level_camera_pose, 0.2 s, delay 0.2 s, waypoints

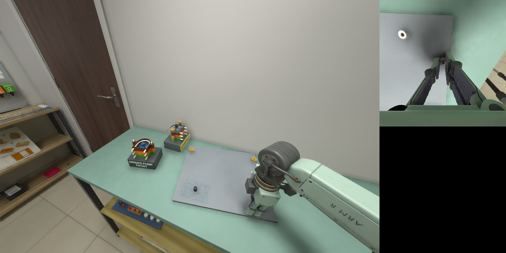R 223 478 234, 0 100 0, -16 0 -99, 11. Base. Camera 1313, 0 52 86, 100 0 0
R556619308500600500484500401011 B500500500

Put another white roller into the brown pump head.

R543608316500600500483500401009 B499500500
